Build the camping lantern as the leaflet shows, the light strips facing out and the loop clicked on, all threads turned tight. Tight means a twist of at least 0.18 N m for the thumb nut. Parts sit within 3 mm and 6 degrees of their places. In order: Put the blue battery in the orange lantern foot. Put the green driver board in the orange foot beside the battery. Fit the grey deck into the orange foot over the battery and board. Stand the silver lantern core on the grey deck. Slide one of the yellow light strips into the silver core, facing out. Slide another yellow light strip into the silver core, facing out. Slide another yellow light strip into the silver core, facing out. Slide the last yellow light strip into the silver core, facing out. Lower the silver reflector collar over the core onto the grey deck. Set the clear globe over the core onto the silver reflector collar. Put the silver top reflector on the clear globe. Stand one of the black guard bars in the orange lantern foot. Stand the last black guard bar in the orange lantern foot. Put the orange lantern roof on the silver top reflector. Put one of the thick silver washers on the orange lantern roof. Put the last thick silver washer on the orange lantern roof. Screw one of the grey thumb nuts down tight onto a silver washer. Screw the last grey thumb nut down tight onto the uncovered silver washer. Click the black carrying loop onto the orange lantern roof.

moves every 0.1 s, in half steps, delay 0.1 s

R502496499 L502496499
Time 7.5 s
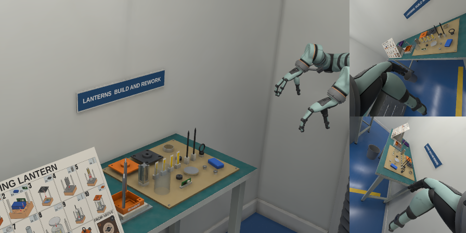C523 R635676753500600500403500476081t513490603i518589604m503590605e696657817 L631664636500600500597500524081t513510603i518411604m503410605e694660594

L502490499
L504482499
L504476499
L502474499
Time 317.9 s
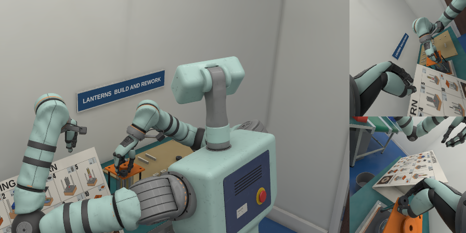C523 R471695601500600500427500432015t513521604i513558606m505538552e536690655 L436657565501598517495517402009t513471605i518450605m504450606e424680500

R503498497501410498500t500496500i500503500
R503498497500398500500t500498500i500503499
R503496499500396500500i500502500
R503496499500396500500m500499504
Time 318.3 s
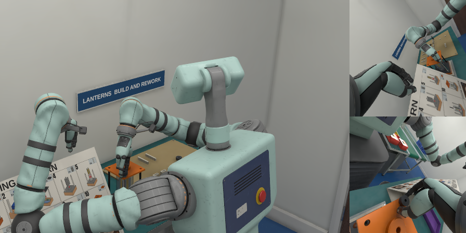C523 R471695601501600500492501400019t513518604i513561606m505538552e528680654 L436657565501599517495517402009t513471605i518450605m504450606e424680500

R503496499500396500500m500498506e446426479
R503496499499396502500i500499499m500499507
R503496499499396502500m500500505
R504496500500396500500m500500504
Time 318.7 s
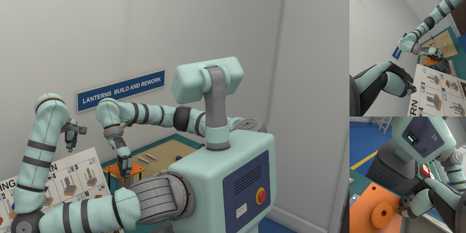C523 R471695601500600500566500425018t513518604i513561605m505536559e517662649 L436657565501599517495517402009t513471605i518450605m504450606e424680500

R504496500500396500500m500500503
R502496501501396503500
R502498501501396503500
R504498500499396502500
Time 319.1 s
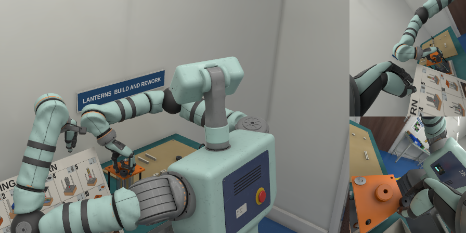C523 R471695601500600501600500494018t513518604i513561605m505536562e508641636 L436657565501599517495517402009t513471605i518450605m504450606e424680500

R504498500500398500500
R504496502500428500500
R504496502500470500500
hold
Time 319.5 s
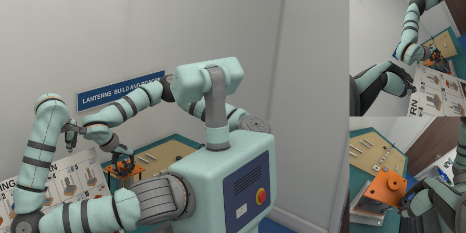C523 R471695601500600500589500545018t513518604i513561605m505536562e507631629 L436657565501598517495517402009t513471605i518450605m504450606e424680500

hold
R503498499500506500500
R503498499500512500500t500504500i500496500e498516506
R504498500500512500500
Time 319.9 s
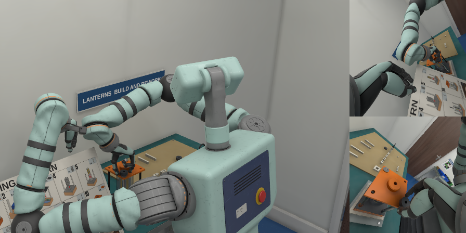C523 R471695601500600501591500541017t513519604i513560605m505536562e507633629 L436657565501598517495517402009t513471605i518450605m504450606e424680500

R504498500500508500500t500504500
R504498500499508502500t500499500i500496500
R502498501499514502500i500496500
R502498501500530500500i500496500
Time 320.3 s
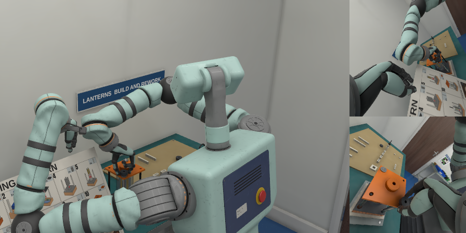C523 R471695601500600500594500535014t513520604i513557605m505536562e507634630 L436657565501598517495517402009t513471605i518450605m504450606e424680500

R504496500500550500500t500504499i500498499
R503498499500574500500t501508498i501494498m500500498
R503500499500592500500t501509498i501493498m500500497
R503498499499598502500t501507499
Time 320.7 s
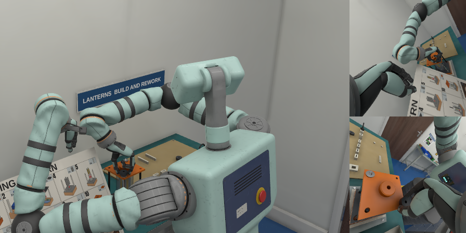C523 R471695601500600501598500481011t513522604i513556605m505536561e509645638 L436657565501598517495517402009t513471605i518450605m504450606e424680500

R504498500500600500500m500500497e534594556
R504498500498602499500m500500497
R502498501500602500500
R500498500500602500500m500500497
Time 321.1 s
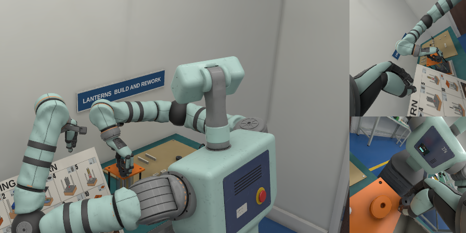C523 R471695601500600501557501418011t513523604i513556605m505537557e518665650 L436656565501598517495517402009t513471605i518450605m504450606e424680500

R501500498500600500500
R500500500500600500500e551582518
R500500500500602500500t500505499m500500498
R500500500500602500500
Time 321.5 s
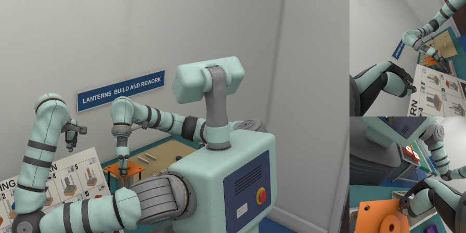C523 R471695601500600501483501401011t513523604i513556605m505537555e530682654 L436656565501598517495517402009t513471605i518450605m504450606e424680500

R500500500500600500500
R500500500500600500500m500501499e527540499
R502500501500594500500
R502500501499558502500
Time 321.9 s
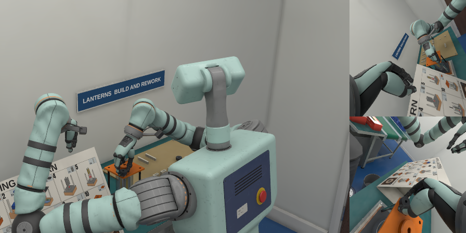C523 R471695601501600500421500439011t513523604i513556605m505537553e536690655 L436657565501598517495517402009t513471605i518450605m504450606e424680500

R502500501501520503500
hold
hold
R502498501500500500500
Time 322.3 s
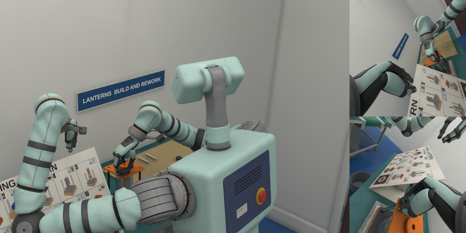C523 R470695601499600499415499447012t513523604i513556605m505538553e536691655 L436657565501598517495517402009t513471605i518450605m504450606e424680500

hold
hold
hold
R504500500503490499500i500494498
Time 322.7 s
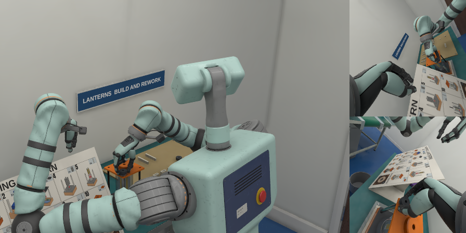C523 R470695601499600499415499448012t513523604i513556605m505538553e536691655 L436657565501598517495517402009t513471605i518450605m504450606e424680500

R504502500503480499500t500502500i500498500
R502502501503468499500t500499500i500501500
R502500501503450499500
R503500499503422499500t499498500i500501500
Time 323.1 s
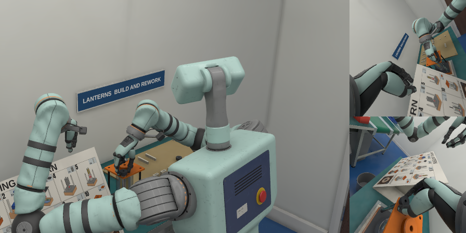C523 R471695601500600500430500429014t514522604i513558605m505538553e536689655 L436656565501598517495517402009t513471605i518450605m504450606e424680500

R503500497503396499500t499497500i500501500
R503498497500386500500t500498500
R503496499500386500500i501501500e446432488
R503496499500386500500
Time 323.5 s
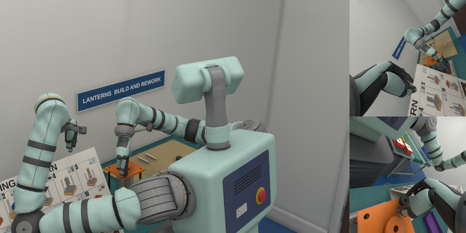C523 R471696601500600501505501400017t513520604i513560605m505538553e527677654 L436657565501599517495517402009t513471605i518450605m504450606e424680500

R503496499500386500500
R503496499499386502500t500499500m500499503
R504496500499386502500i499500500m500499505
R504496500500386500500m500500505
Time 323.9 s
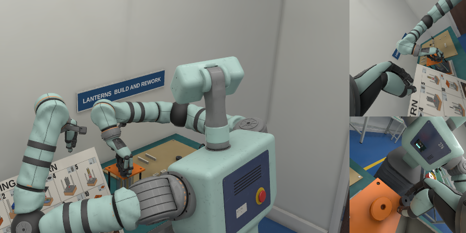C523 R471696601500600500580500440017t513519604i514560605m505537556e514656646 L436657565501599517495517402009t513471605i518450605m504450606e424680500

R503496499500386500500t500499500m500500505
R502496501499386502500m500500504
R504498502499386502500m500500503
R504498502501384503500m500500502e489438450
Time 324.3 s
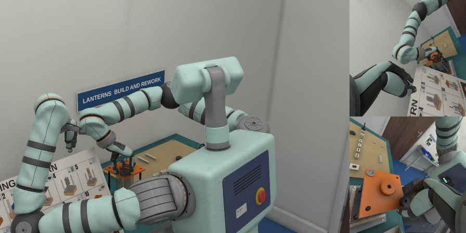C523 R471695601500600500599500511017t513519604i513560605m505536560e508640635 L436657565501599517495517402009t513471605i518450605m504450606e424680500

R504496502500392500500
R504496502500434500500
R504498500500478500500
hold
